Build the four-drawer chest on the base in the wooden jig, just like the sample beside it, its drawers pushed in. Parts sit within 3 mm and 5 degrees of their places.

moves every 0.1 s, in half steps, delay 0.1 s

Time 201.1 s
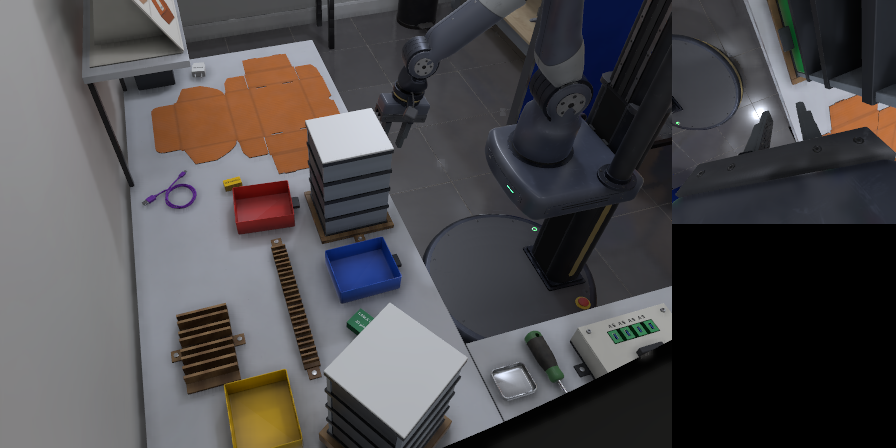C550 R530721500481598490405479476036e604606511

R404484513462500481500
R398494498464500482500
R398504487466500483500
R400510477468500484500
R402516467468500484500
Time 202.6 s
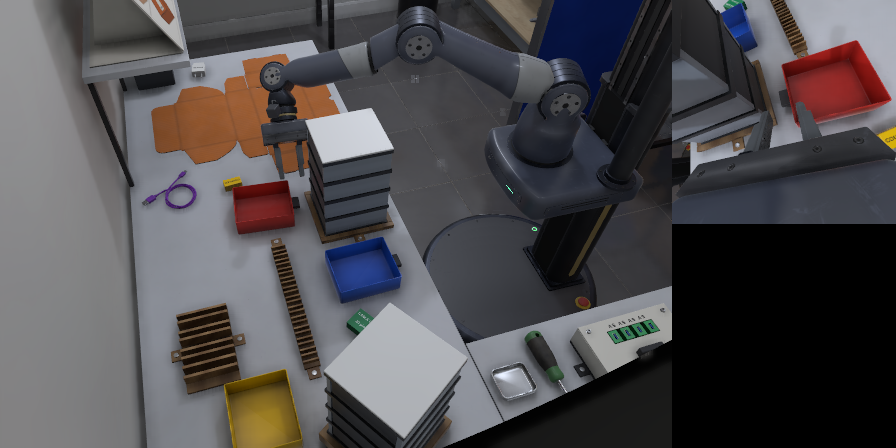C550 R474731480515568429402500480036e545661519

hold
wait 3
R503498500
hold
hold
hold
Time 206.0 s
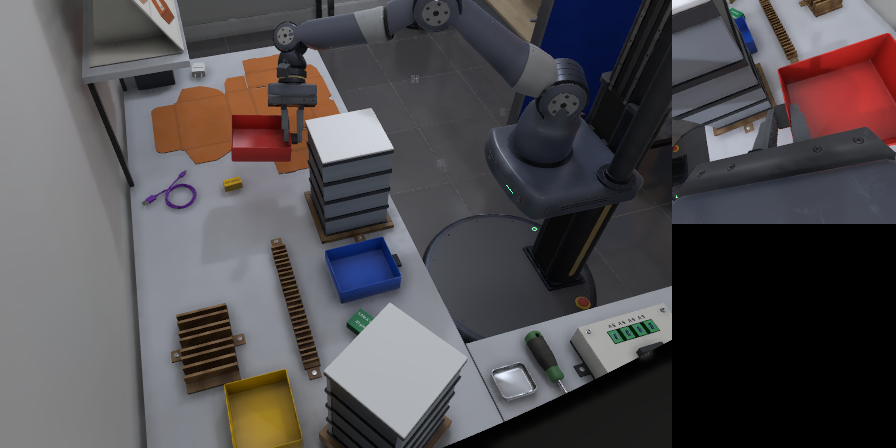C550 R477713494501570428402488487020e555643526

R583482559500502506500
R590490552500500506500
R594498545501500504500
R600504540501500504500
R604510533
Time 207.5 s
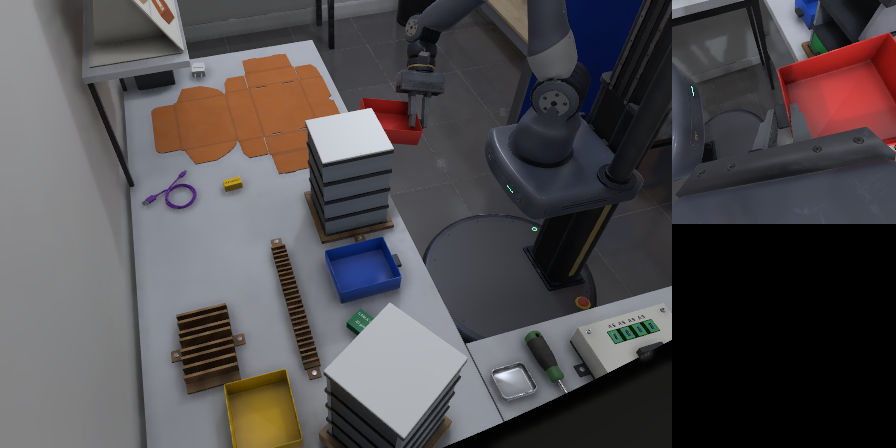C550 R553721512496569428403481487020e597610533

R555522416499492493500
R535518407499492493500
R516512407500492494500
R500506417499494496500
R490506440
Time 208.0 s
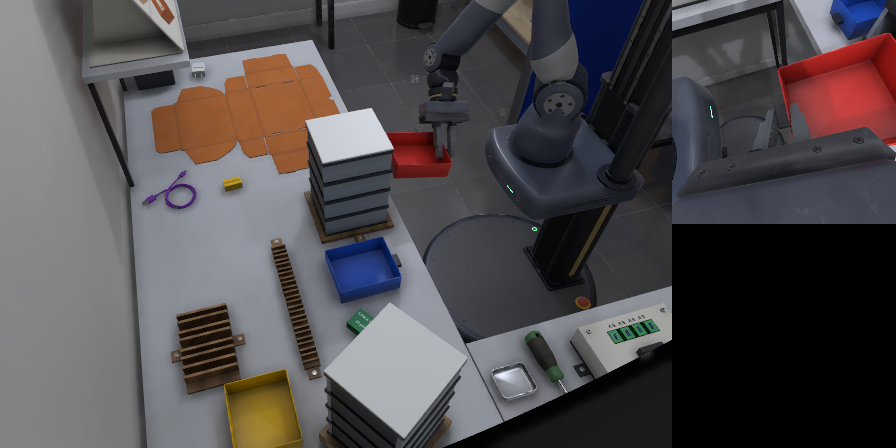C550 R566727490506569428403486479020e596609524

R483508471499500499500
R485508487499500499500
R487508490
hold
hold
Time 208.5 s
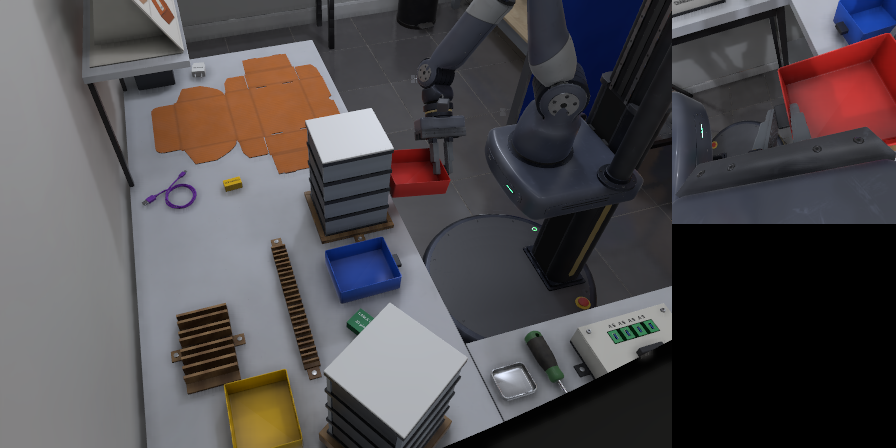C550 R563729481509568428403488477020e590611520

R499498501
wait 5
R501500501
hold
R500500500
hold
hold
R497498500
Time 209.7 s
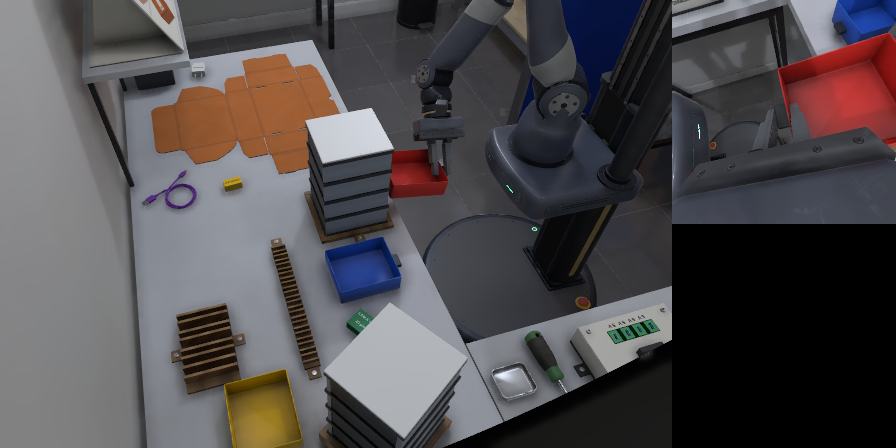C550 R563730481508568427403488478020e590612520

R493498498
R489498497
R489500497
R492502497
R496504499
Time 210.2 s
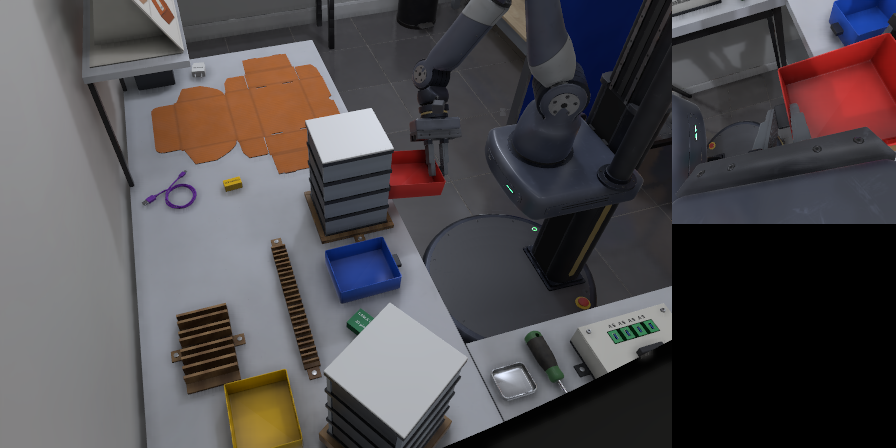C550 R561729480509568428403488478020e589612519

R497500497501500499500
R497492497500498494500
R491482503502492487500
R487476510505488482500
R491482508504492487500
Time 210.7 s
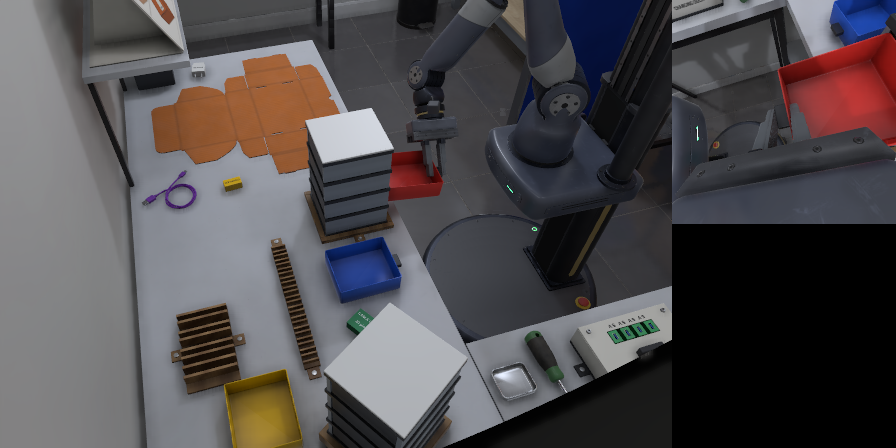C550 R559728480514568428403493475020e588613519

hold
R501498501
hold
hold
hold
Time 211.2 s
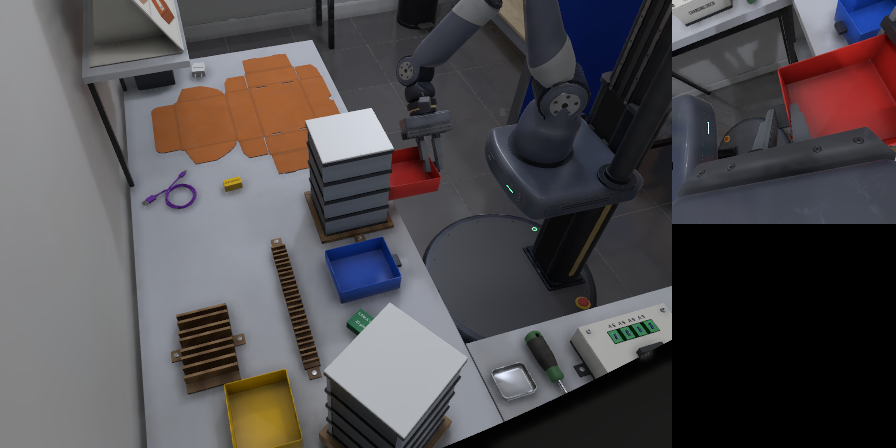C550 R558726481520569430404499472020e588613519

R482498498500498500500
R460496494501496499500
R445498486
R438500482
R441500482
R454500487500502500516
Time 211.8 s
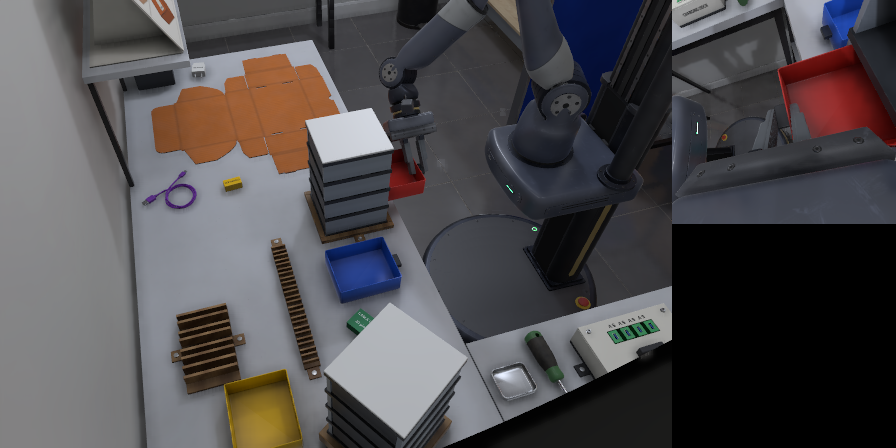C550 R547726478522569431405500470020e582616517

R475500494
R493500498
hold
R503496500
R501478501
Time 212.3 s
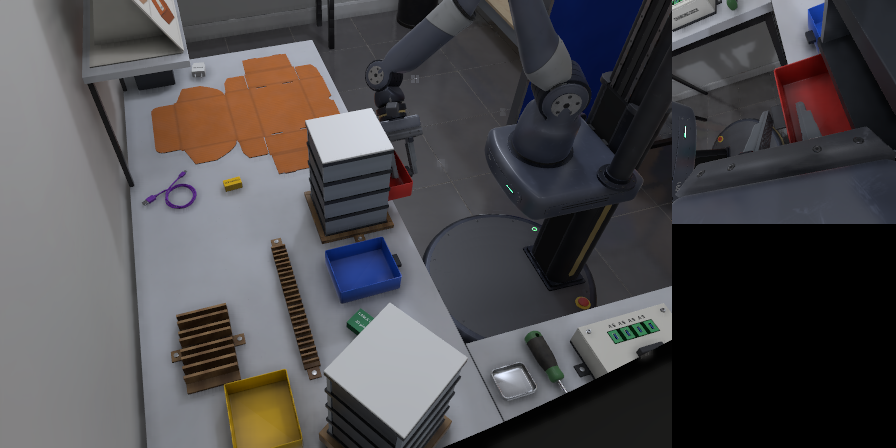C550 R541726477522569431404501470036e579618516

R501456501
R504446501499500501500
R510446502497504503500
R523468506496512510500
R537492512494518517500
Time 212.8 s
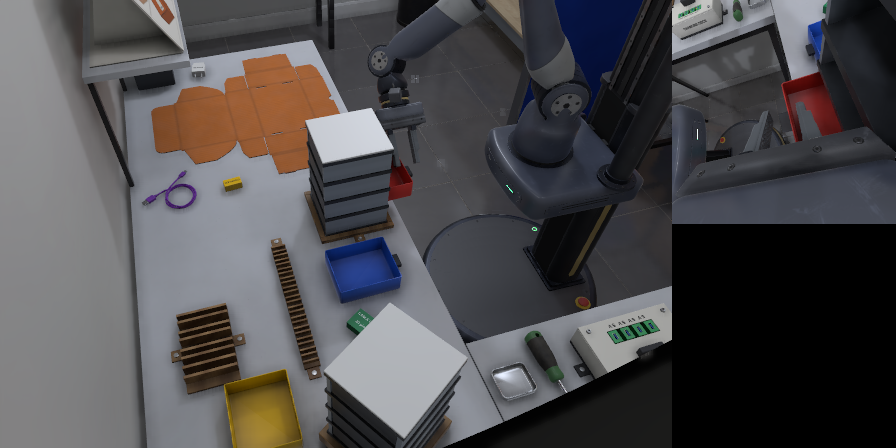C550 R541716477520569430404499472036e587613516

R548506515494524523500
R551512515494526523500
R539528512495518518500
R521544507497510511500
R504550501
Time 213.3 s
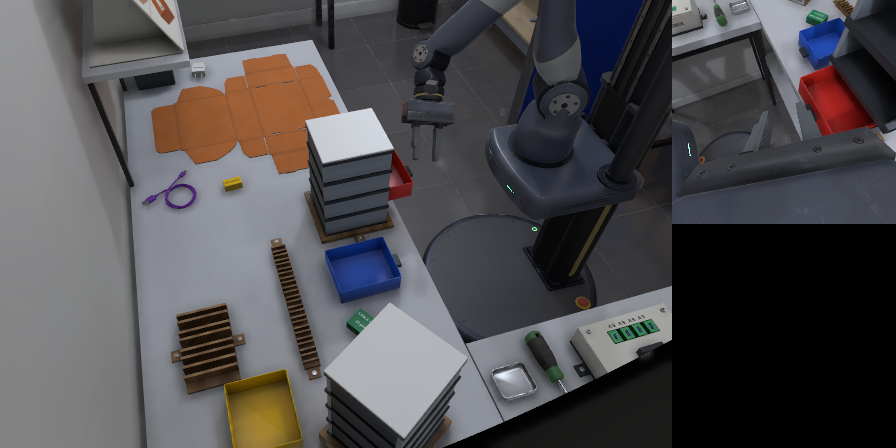C550 R552718480494566425402481491036e600607518

R490542498
R473526493
R456508487
R448500484
R446500485
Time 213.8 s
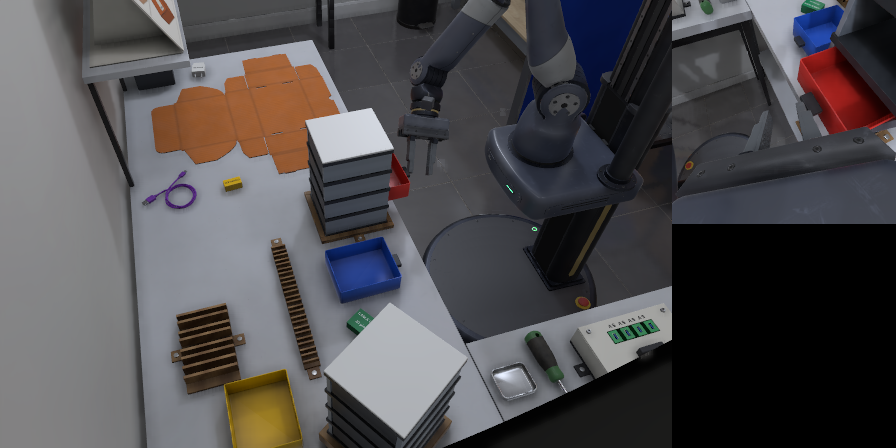C550 R548727478491566425403479493036e589612519

R454500487
R465500490
R477498494
R489498497
R496498499
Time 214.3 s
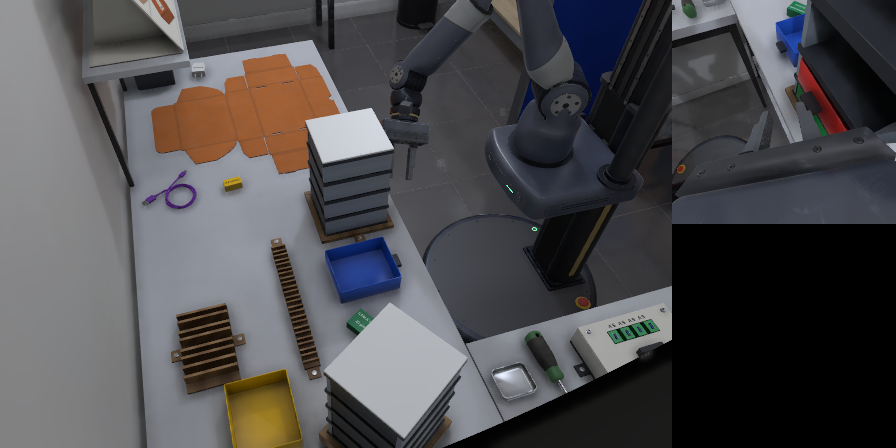C550 R537727475492566425402479493036e583615517

hold
hold
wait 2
R513482504
R525468506
R533468499507498502500
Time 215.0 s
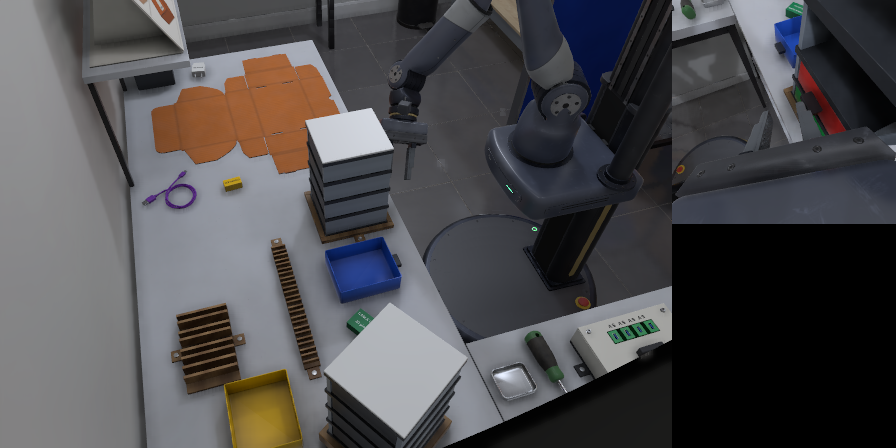C550 R537726475492566425403479493036e585614517

R536476485516496499500
R542476460527492499500
R545476440537490501500
R537480426540490501500
R524486416538492499500
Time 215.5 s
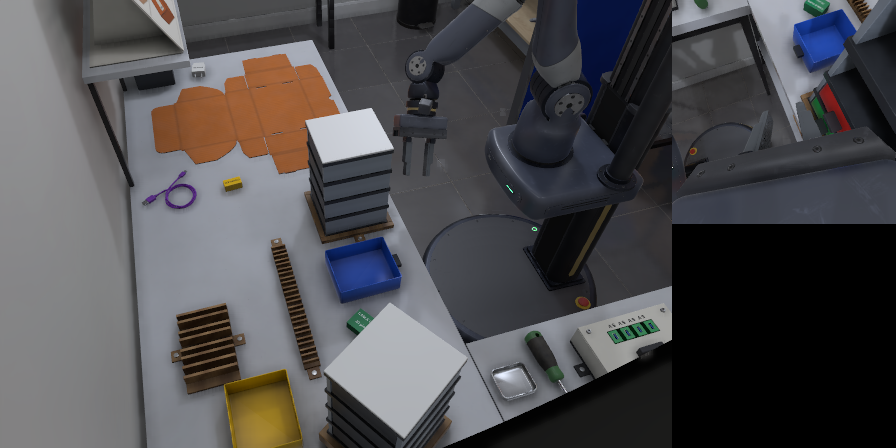C550 R547719468495579438403481484036e602607511

R508496411538492499500
R496504409535494499500
R480514413534496498500
R469522419534498498500
R454530427533498499500
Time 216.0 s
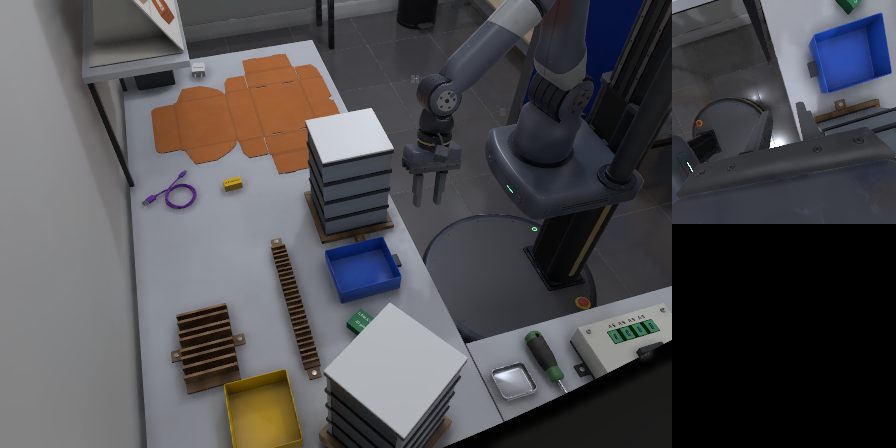C550 R548718444499595469405490472036e603608497

R446536436531500498500
R444540451527500499500
R450538465521500499500
R468532481514500500500
R486526494506500500500
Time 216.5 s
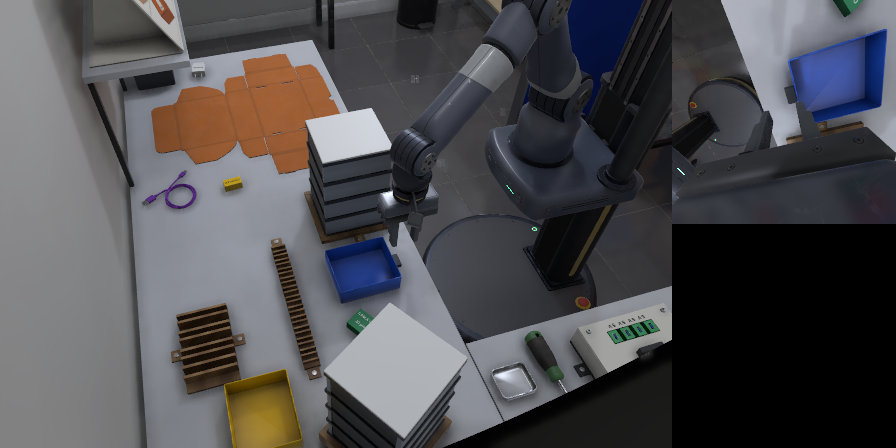C550 R535728428501600497405500469036e587622477

R494516500
R497510503500500500500
hold
R501498501
R501498501
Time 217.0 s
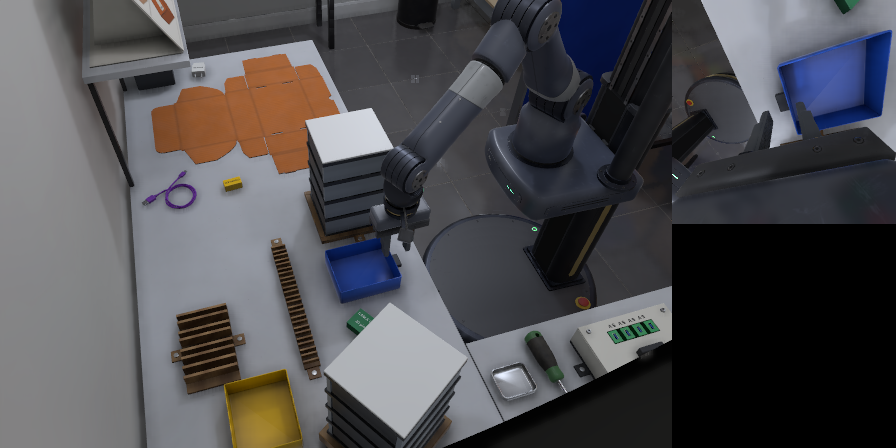C550 R532733427501600500405501469036e583626474

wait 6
R503518503
R503540503
R503548503
R501540501
R501526501
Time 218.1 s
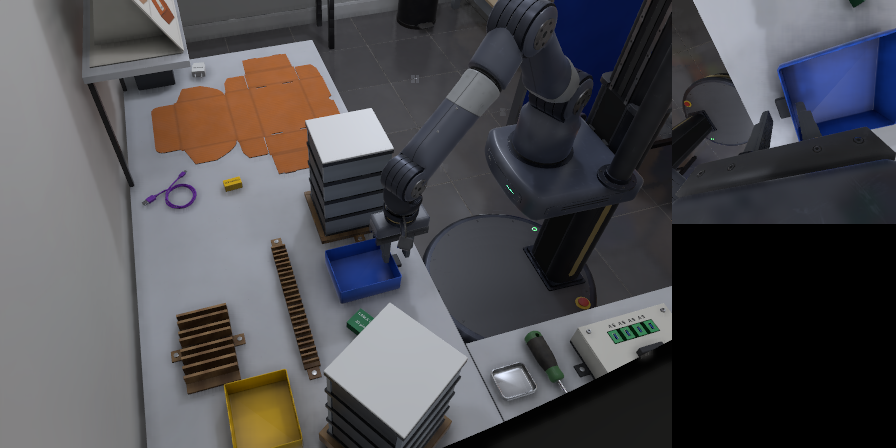C550 R532740427501600500405501469036e581629472

R501512501
hold
hold
R500498503500500500464
hold
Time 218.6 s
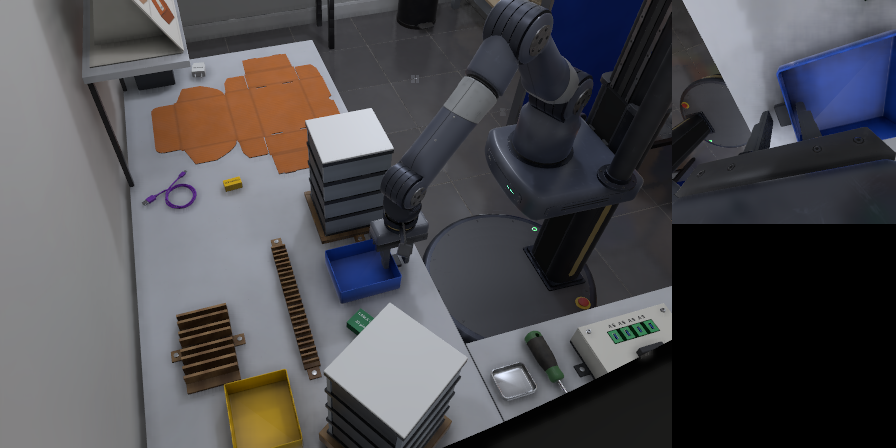C550 R533743427501600500405501469036e580631471

hold
R501498501
hold
hold
R501496501
R503480503
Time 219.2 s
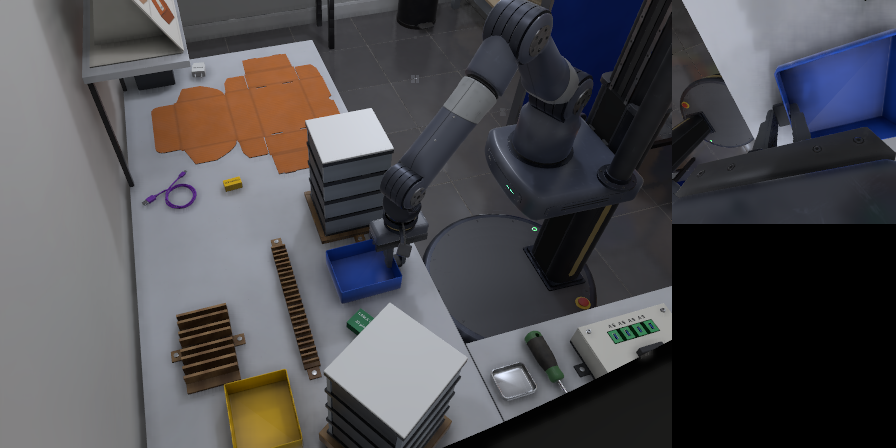C550 R532743427501600500405501469020e580631471

R508462506
R527456513500496500500
R548458521499492499500
R566458531499492499500
R579454541499492499500
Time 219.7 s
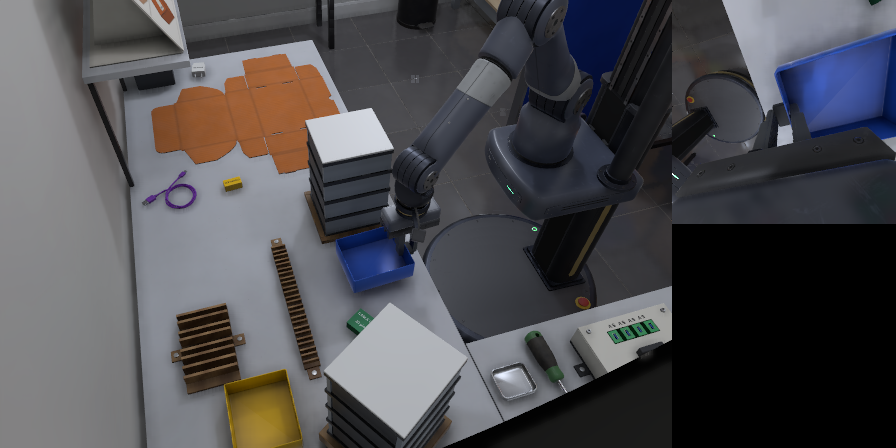C550 R540734430502600500406501466020e586624475

R587454549499492499500
R587458552499494499500
R584460558497496500500
R578462563
R572466572499502501500
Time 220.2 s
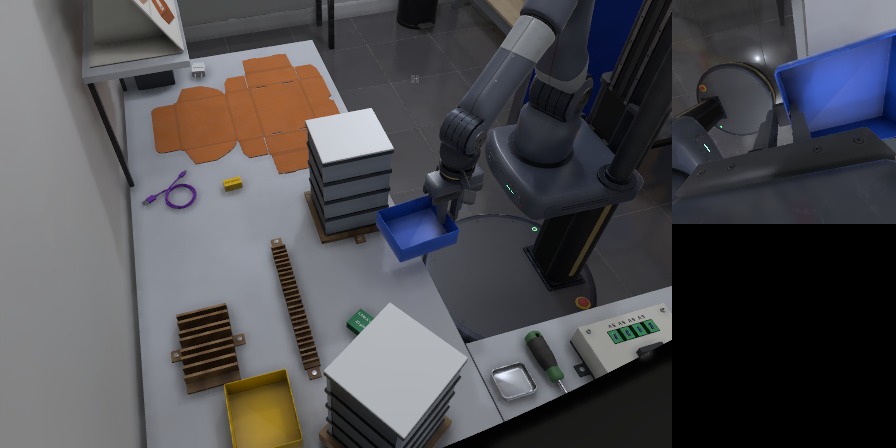C550 R562723444502600498408501461020e604610488

R562470579499504504500
R547472588498506507500
R530474597498510507500
R503478598500514508500
R479484593501516510500
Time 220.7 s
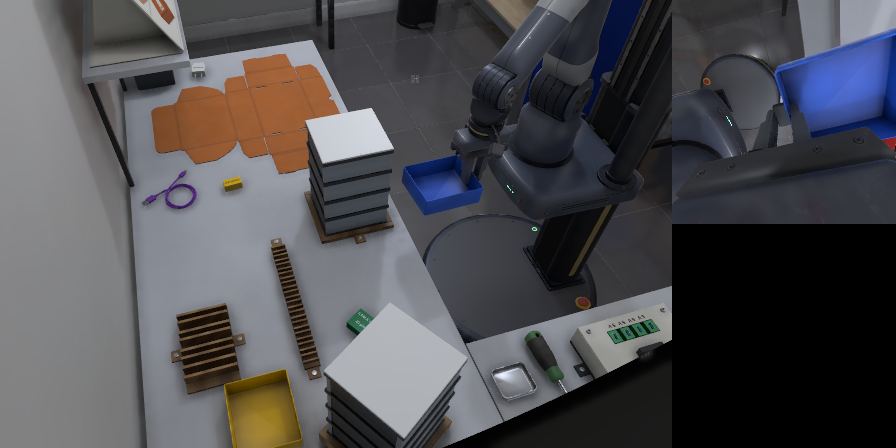C550 R575716467496600496406495466020e624603509

R459490584501516510500
R449494571501514510500
R456502540
R467508515501504504500
R477510502
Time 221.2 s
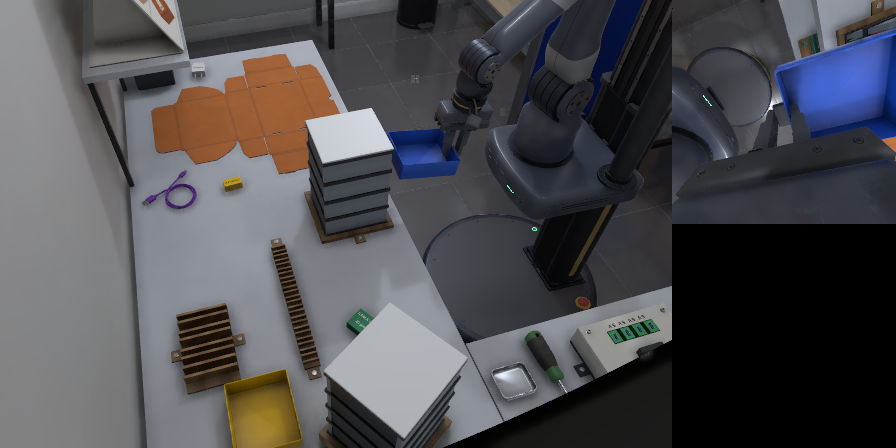C550 R565715483489599497403489477020e630602514

R483506500
R490504501
R496500501
hold
hold
hold
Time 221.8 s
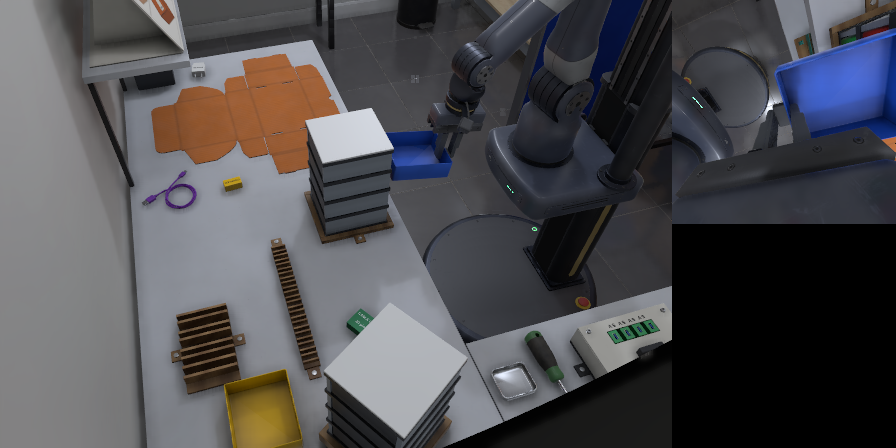C550 R562716483488599497403488478020e626602512

hold
hold
R500500500
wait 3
R494500500
R490500498
R489500497
R489500497500500500500
R492502500
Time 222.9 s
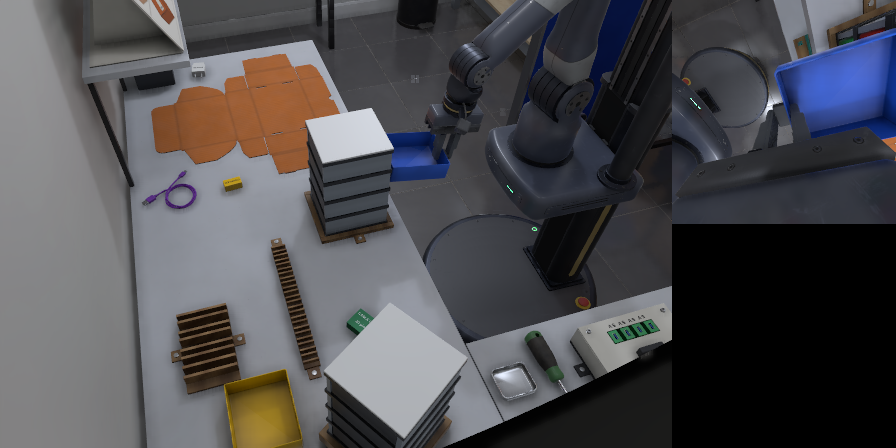C550 R561717483488599497403488478020e624602512

R497504500
R497500497500500497500
R496492496502498493500
R490482504503492486500
R486476511505488482500
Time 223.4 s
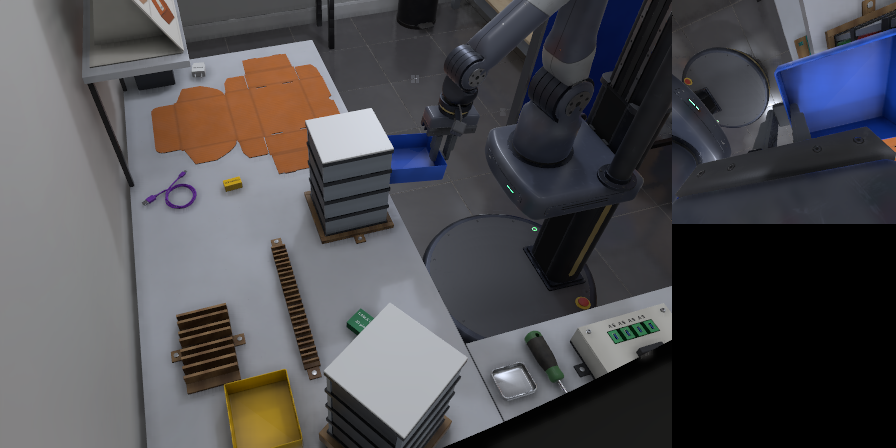C550 R559716482491600497403491477020e622603510

R490482510
R497494503501498496500
R501498501
hold
hold
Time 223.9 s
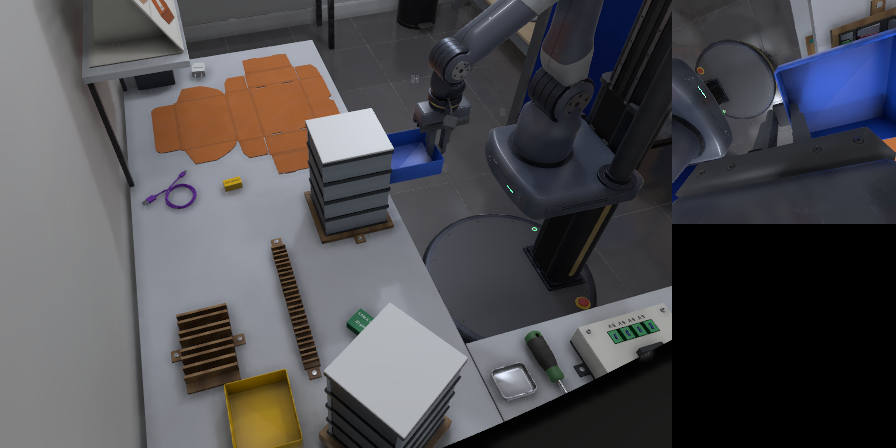C550 R557713483500600500404500472020e618603509

R482498498500498500500
R462496495501498499500
R444498488
R435500482
R441500485
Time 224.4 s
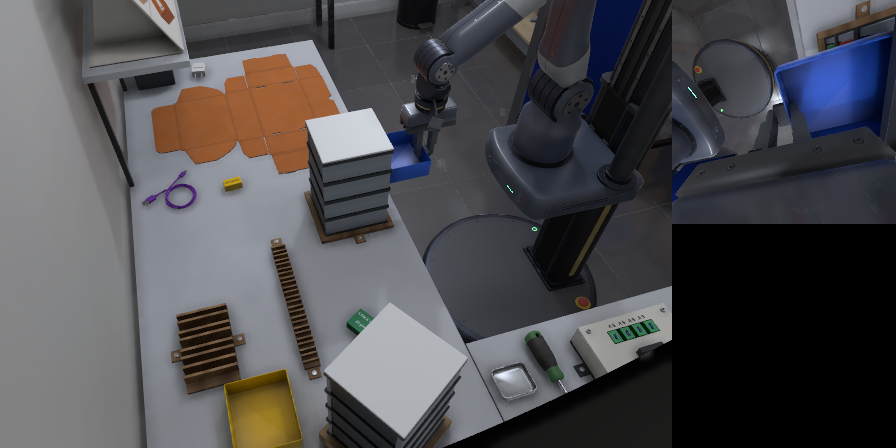C550 R548713481501600500404501471020e612604507

R452502488500500500516
R475502494
hold
hold
R501494501
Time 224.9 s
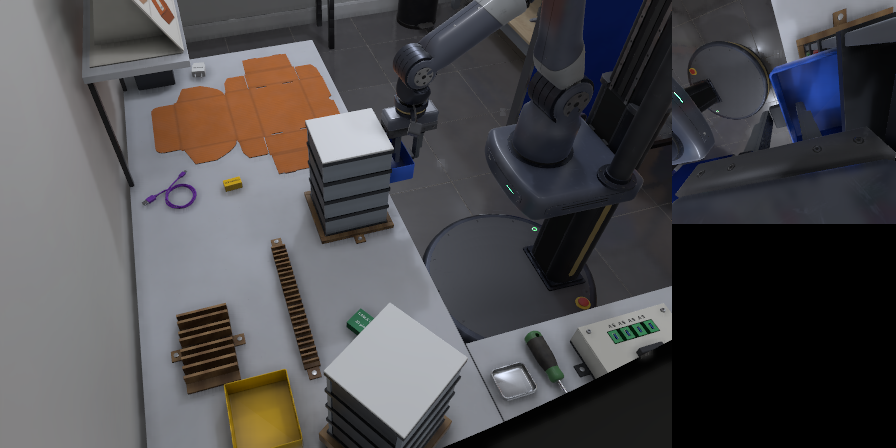C550 R540713479502600500404502471036e603607504

R501478501
R501460501
R504454501499500501500
R510458502497500506500
R524476507494500517500
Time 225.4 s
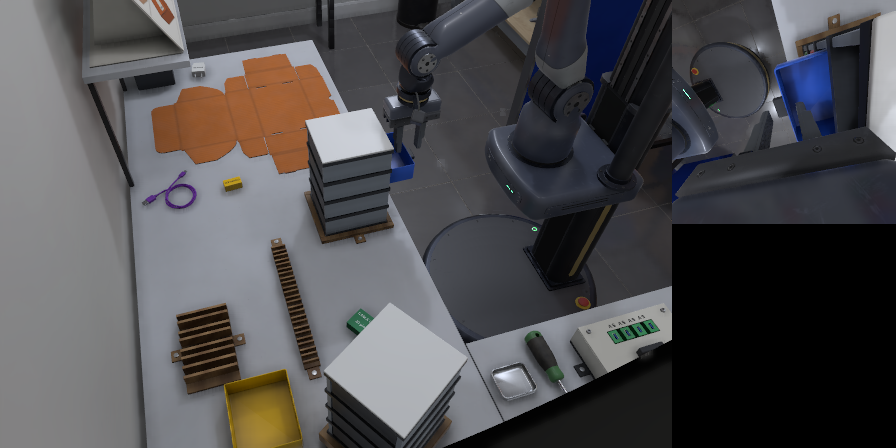C550 R540705479500600500404500471036e608605506

R541494513491500528500
R551508515491500534500
R549518514491500531500
R534536512494500523500
R514550506496500513500
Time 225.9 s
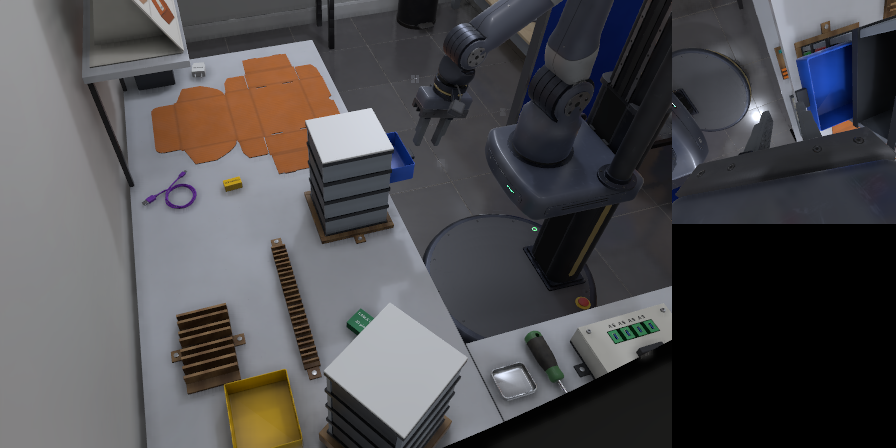C550 R551706482475597492408474472036e628602513

R493542498
R479524495
R465510490
R456502487
R451500486
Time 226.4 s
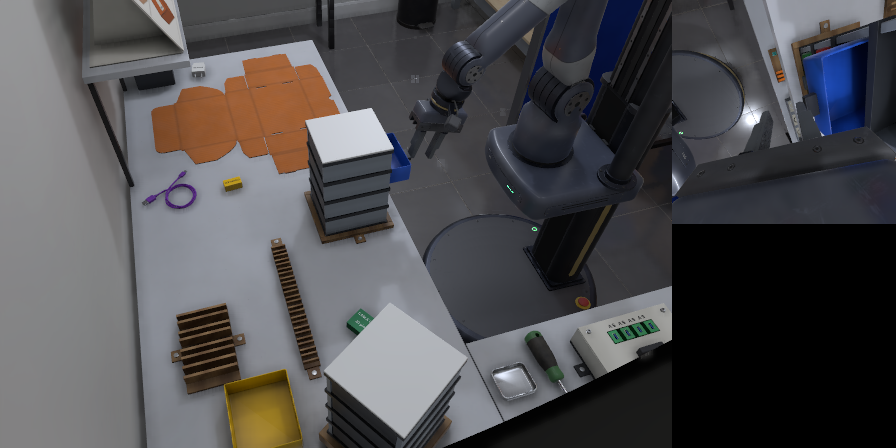C550 R547714480472596491409471472036e622603511

R452500488
R462500490
R470498492
R482498495
R489498497
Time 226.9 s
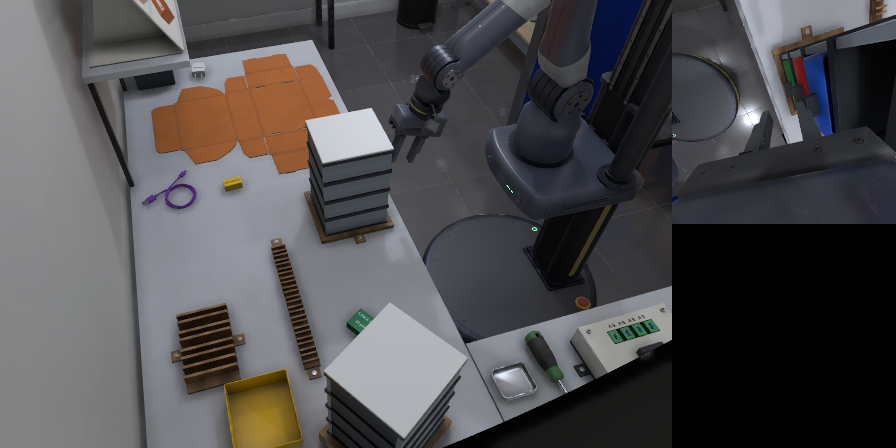C550 R536714477472596491409471472036e613604507

hold
hold
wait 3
R513484504
R527468510500500500488
R535472513
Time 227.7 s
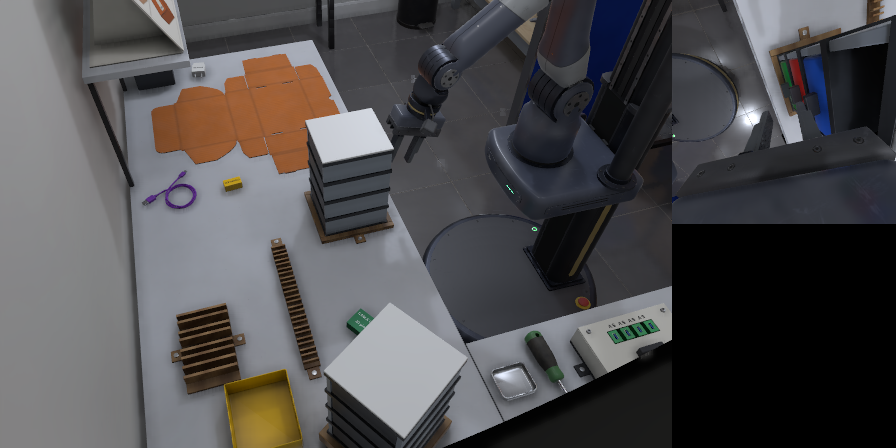C550 R536713477472596491409471472036e613604508

R538486516
R544496519
R545498521
R531500515
R511500506
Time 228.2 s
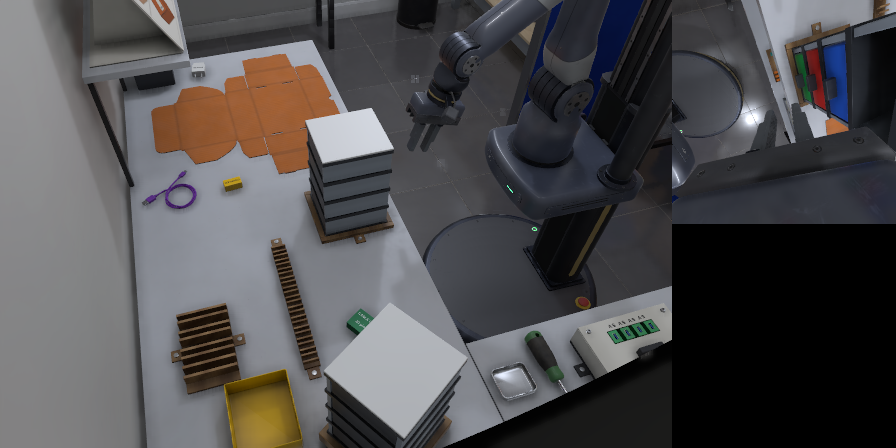C550 R547709481472596491409470472024e626602512

hold
hold
B502502504
B508506515
B517513530
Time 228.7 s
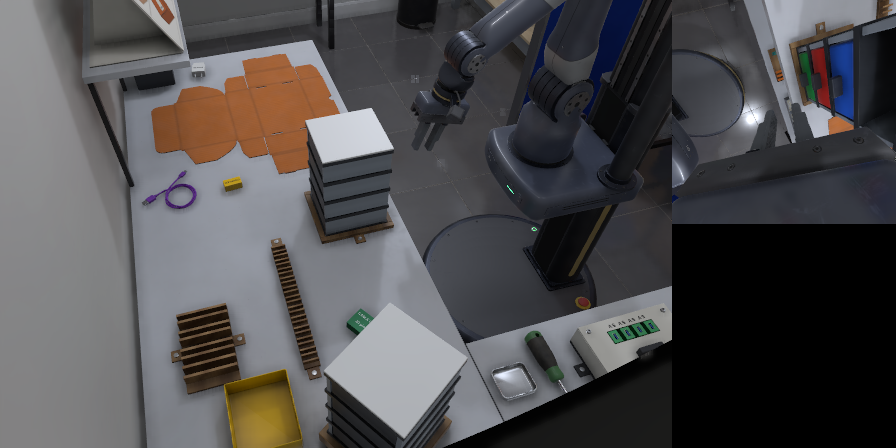C550 R548709481472596491409471471024e627602513

B525520544
B531526557
B534529565
B536530569
B537531570
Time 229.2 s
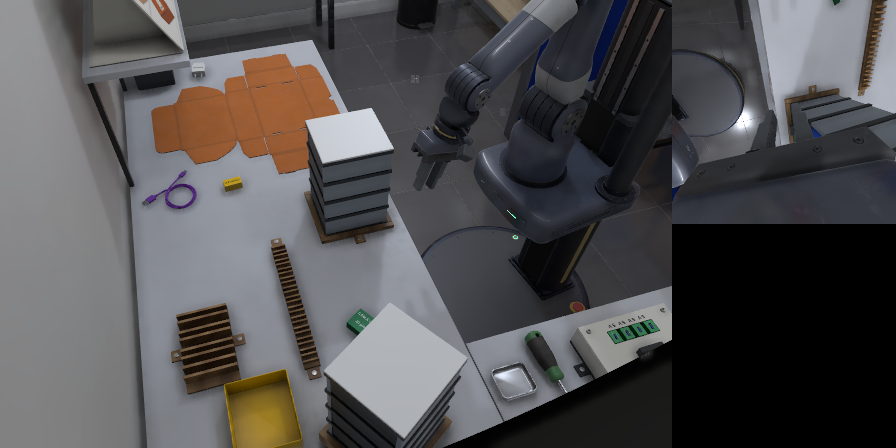C550 R546709446474596485416471454024e618602495

B535529565
B531526559
B524520547
B517515534
B509507517
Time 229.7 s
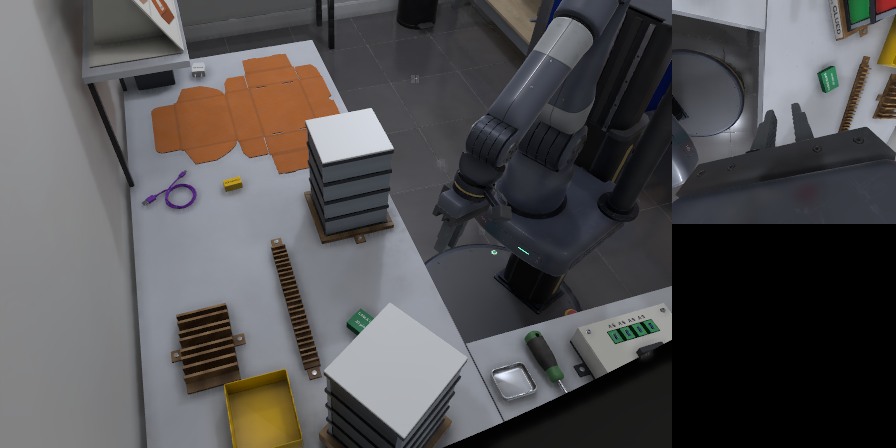C550 R553709408478596481428471437024e612602470

hold
hold
hold
hold
R496500499
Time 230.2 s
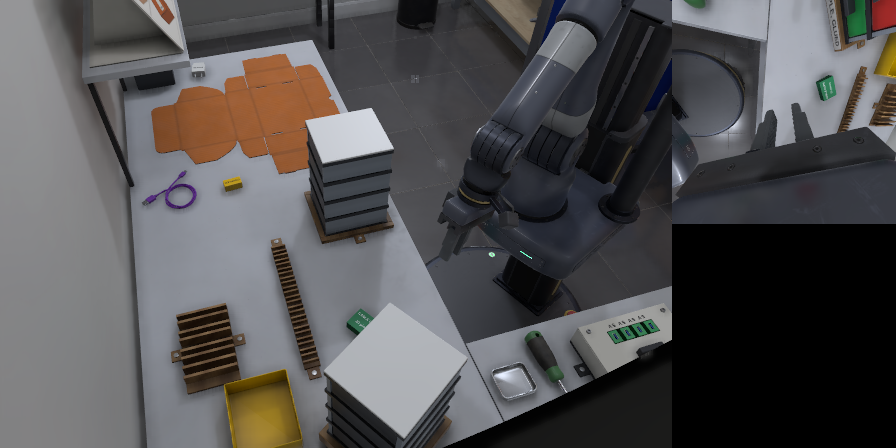C550 R554709406478596480429471436024e611602467

R479502487497502494500
R459506472495506489500
R437510458492508483500
R423510449489508480500
R419508445488508481500
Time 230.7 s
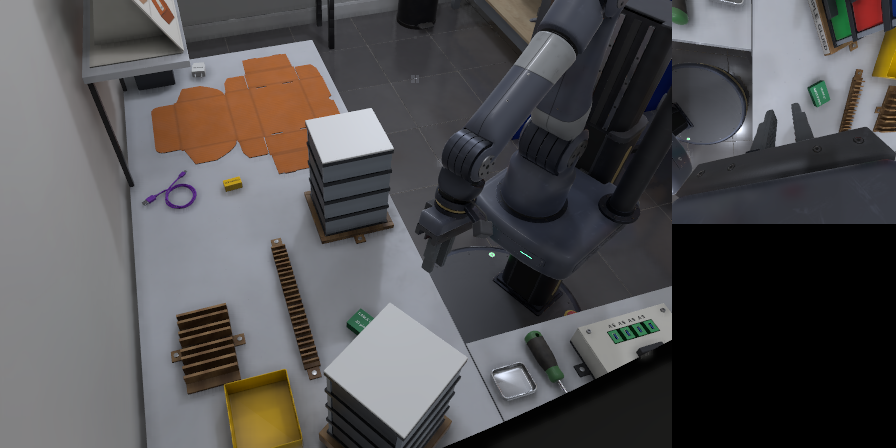C550 R543711399487596476424475440024e603603460

R417508444488510481500
R417508444489510483500
R419508442488510484500
R419510442488510484500
R419512442488510484500
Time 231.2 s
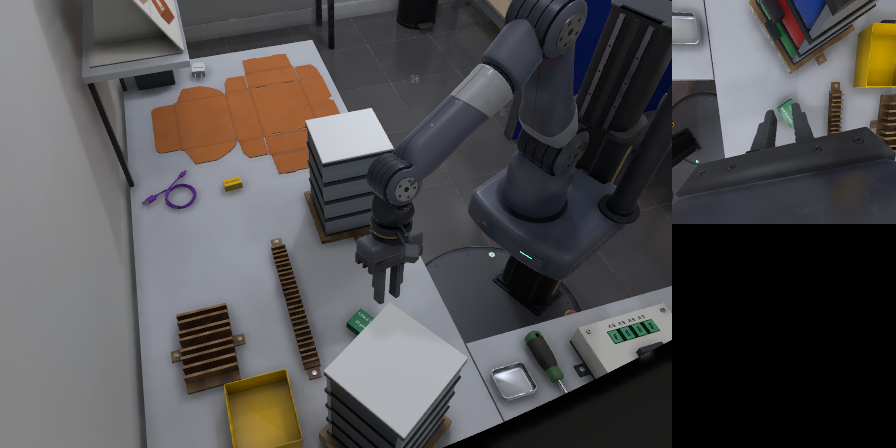C550 R521713383501594467415483450024e581612446

R419514442486510483500
R420514441486512483500
R420518441485512484500
R422522442486512486500
R422530442485512484500
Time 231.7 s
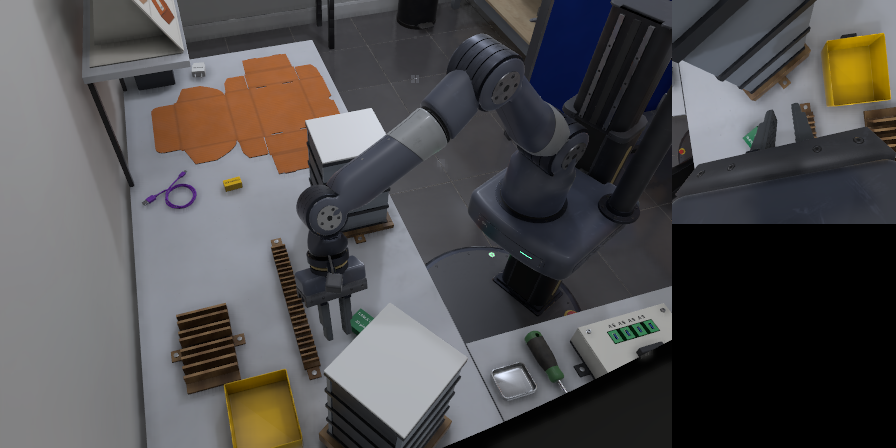C550 R499718366512589455409492460024e559629435

R426536444483514486500
R436542451483514486500
R450542460485512487500
R469536474489508491500
R487528490
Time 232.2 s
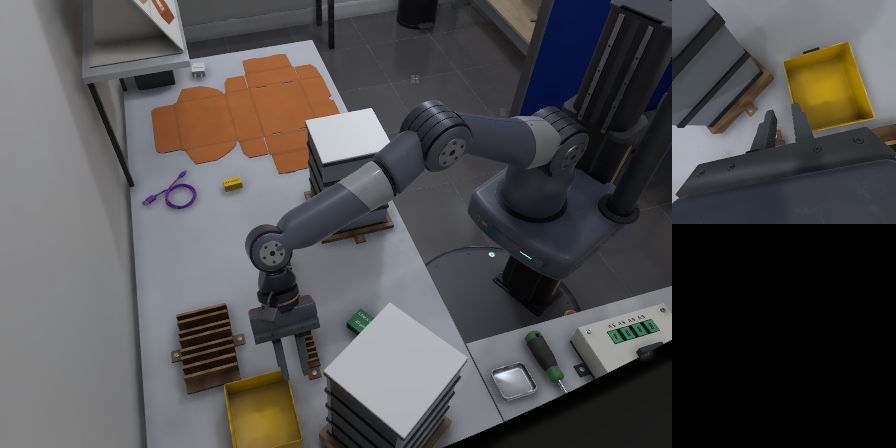C550 R482728353518580443404501471024e542655429

R497518497497502500500
R499510499
R500504500
hold
hold
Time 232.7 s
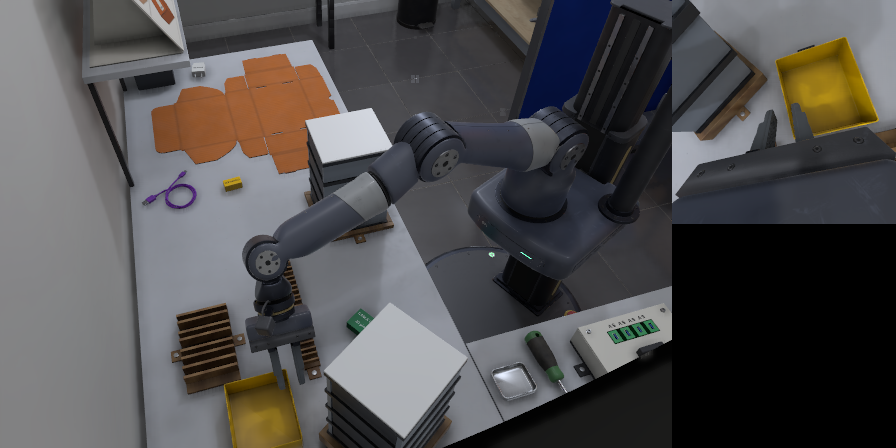C550 R481732352518579441404501472024e540661428

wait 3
R503498503
R503496503
R503496503
hold
hold
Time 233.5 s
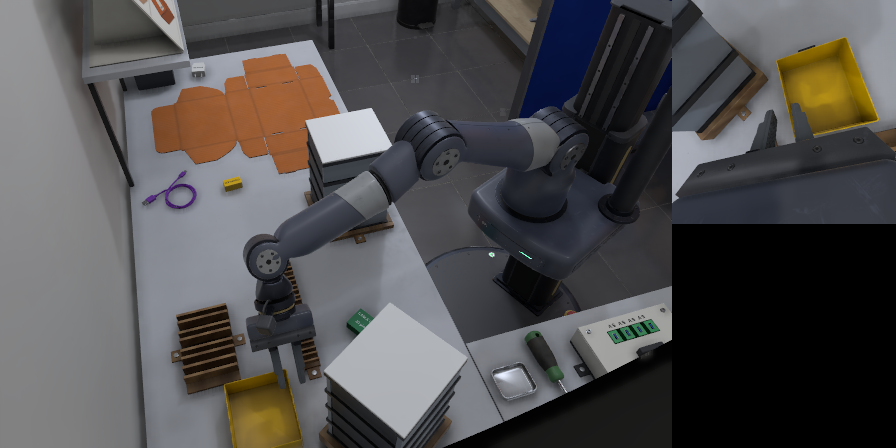C550 R481732352518579441404501472024e540660428

hold
R496518501499500501500
R491536503
R494542503
R499534501
R501524501
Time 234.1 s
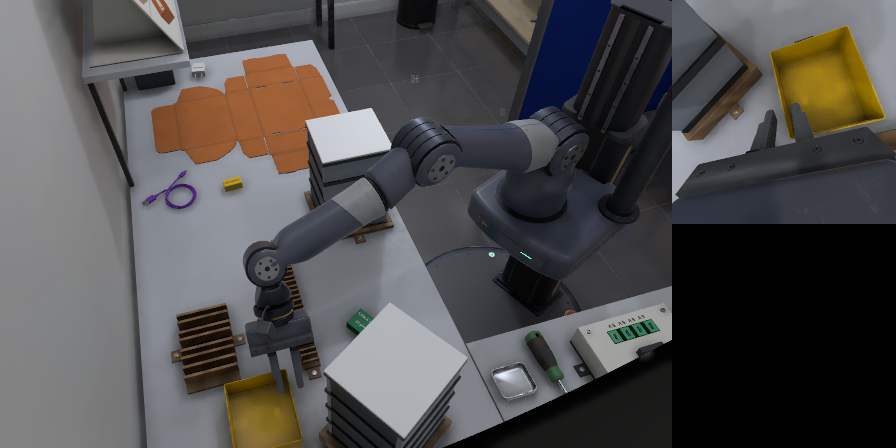C550 R480738352518578441404500472024e539664428

R501512501500500500476
hold
hold
R501498501
hold
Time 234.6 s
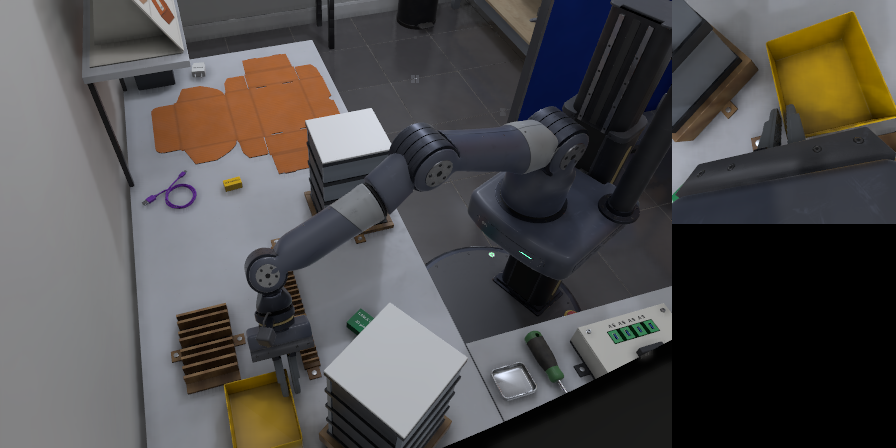C550 R480742352518578441404501472006e538666427

hold
R501496501
R500478503
R497456506
R486440520497494503500
